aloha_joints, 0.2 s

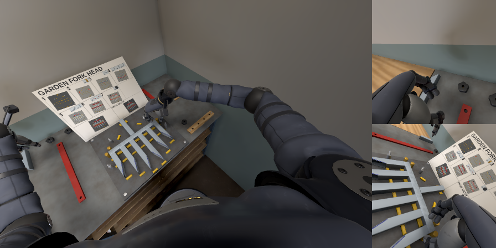R joints 67 24 -80 92 72 -54 -5, 521 38 963, 0 0 -100, 34 94 0, 31, tips 15 24 124, 24 70 126, 7 70 125, -10 40 66, -21 39 60. L joints 18 35 17 90 1 -89 62, 515 595 963, 20 -4 -98, -18 -98 0, 30, tips 15 -24 124, 24 -69 125, 7 -70 126, -10 -40 66, -21 -39 60. Torso joints 778. Base. Head -14 56. Camera 119 -18 1478, 54 -14 -83, -25 -97 0
[0.310, 0.607, 0.292, 1.567, 0.018, -1.554, 1.077, 0.32, 0.015, -0.024, 0.124, 0.024, -0.069, 0.125, 0.007, -0.070, 0.126, -0.010, -0.040, 0.066, -0.021, -0.039, 0.060, 1.173, 0.418, -1.403, 1.607, 1.256, -0.940, -0.079, 0.33, 0.015, 0.024, 0.124, 0.024, 0.070, 0.126, 0.007, 0.070, 0.125, -0.010, 0.040, 0.066, -0.021, 0.039, 0.060, 0.778, 0.000, 0.000, 0.000, -0.252, 0.978]

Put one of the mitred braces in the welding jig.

[0.419, 0.599, 0.299, 1.392, -0.153, -1.587, 1.273, 0.32, 0.015, -0.024, 0.124, 0.024, -0.069, 0.125, 0.007, -0.070, 0.126, -0.010, -0.040, 0.065, -0.021, -0.039, 0.060, 1.173, 0.418, -1.403, 1.606, 1.257, -0.940, -0.080, 0.33, 0.015, 0.024, 0.124, 0.024, 0.071, 0.126, 0.007, 0.070, 0.125, -0.010, 0.040, 0.066, -0.021, 0.039, 0.059, 0.778, 0.000, 0.000, 0.000, -0.252, 0.978]
